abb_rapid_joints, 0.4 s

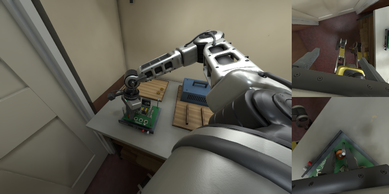R joints 102 56 -121 115 -88 59 -26, 394 -209 39, 3 17 -98, 99 -15 0, 27. L joints 154 50 -111 116 -41 101 -117, 282 192 366, 0 0 -100, 0 -100 0, 110. Torso joints 350. Base. Head -42 42. Camera 102 -57 450, 55 -50 -67, -67 -74 0
T_ROB_R: MoveAbsJ [102.4,56.1,-121.3,115.2,-88.1,59.1,-25.7], vmax, fine, tool0;
T_ROB_R: g_MoveTo 27.4;
T_ROB_L: MoveAbsJ [154.5,49.7,-110.7,116.2,-41.1,100.5,-116.5], vmax, fine, tool0;
T_ROB_L: g_MoveTo 110.0;
Set_torso [350.2];
Set_base [0.0,0.0,0.0];
Set_head [-42.4,41.8];

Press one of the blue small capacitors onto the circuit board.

T_ROB_R: MoveAbsJ [104.8,57.1,-119.7,116.2,-85.8,62.0,-26.0], vmax, fine, tool0;
T_ROB_R: g_MoveTo 27.7;
